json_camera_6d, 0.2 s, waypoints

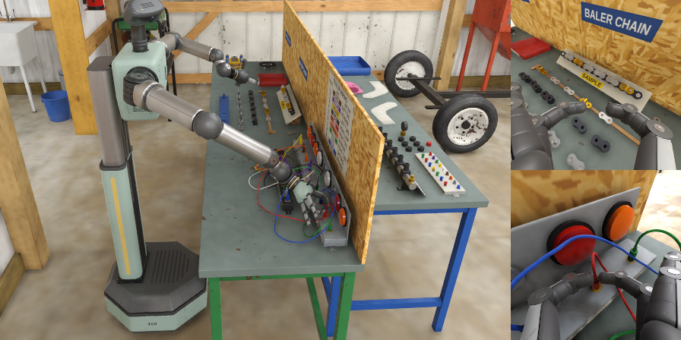R 270 153 1743, 75 64 -18, -52 40 -75, 5, tips 0 -12 129, 23 99 132, 0 11 130, -23 103 129. L -1 -486 2541, 70 15 70, 61 38 -69, 25, tips 0 23 129, 23 -102 129, 0 -20 131, -23 -103 129. Base. Camera 1057, 0 -87 -49
{"right": {"position": [0.270, 0.153, 1.743], "rotation": [0.403, -0.658, -0.636, -0.524, 0.404, -0.750], "gripper": 0.005, "thumb": [0.000, -0.012, 0.129], "index": [0.023, 0.099, 0.132], "middle": [0.000, 0.011, 0.130], "ring": [-0.023, 0.103, 0.129]}, "left": {"position": [-0.001, -0.486, 2.541], "rotation": [0.368, -0.913, -0.178, 0.612, 0.382, -0.693], "gripper": 0.025, "thumb": [0.000, 0.023, 0.129], "index": [0.023, -0.102, 0.129], "middle": [0.000, -0.020, 0.131], "ring": [-0.023, -0.103, 0.129]}, "base": [0.000, 0.000, 0.000]}

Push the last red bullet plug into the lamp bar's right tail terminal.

{"right": {"position": [0.269, 0.158, 1.746], "rotation": [0.409, -0.657, -0.634, -0.522, 0.401, -0.753], "gripper": 0.005, "thumb": [0.000, -0.012, 0.130], "index": [0.023, 0.102, 0.129], "middle": [0.000, 0.011, 0.130], "ring": [-0.023, 0.103, 0.129]}, "left": {"position": [-0.001, -0.486, 2.541], "rotation": [0.368, -0.913, -0.177, 0.612, 0.381, -0.693], "gripper": 0.025, "thumb": [0.000, 0.023, 0.129], "index": [0.023, -0.102, 0.129], "middle": [0.000, -0.020, 0.130], "ring": [-0.023, -0.103, 0.129]}, "base": [0.000, 0.000, 0.000]}
